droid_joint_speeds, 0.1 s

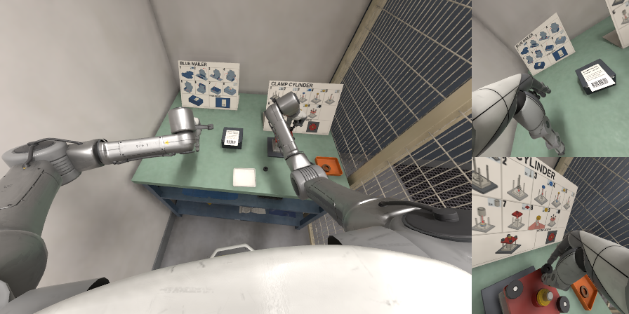R joints 34 13 -1 70 -21 -92 71, 707 -414 143, 0 0 -100, 35 -94 0, 11, tips 15 31 135, 17 71 135, 7 47 72, -11 43 64. L joints 59 42 -77 112 28 -79 88, 643 82 208, 0 0 -100, -100 0 0, 104, tips 9 10 133, 25 -112 135, 6 -113 135, -11 -113 131. Torso joints 867. Base. Camera 129 -11 756, 57 -9 -82, -16 -99 0

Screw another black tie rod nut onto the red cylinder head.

[0.00, -0.01, 0.00, -0.01, -0.02, 0.01, 0.05, 0.88, -0.001, -0.020, 0.001, 0.005, 0.015, 0.000, 0.000, 0.000, 0.000, 0.000, 0.000, 0.000, 0.00, 0.00, 0.00, -0.01, 0.00, 0.01, 0.00, 0.00, 0.000, 0.000, 0.000, 0.000, 0.000, 0.000, 0.000, 0.000, 0.000, 0.000, 0.000, 0.000, 0.000, 0.000, 0.000, 0.00]
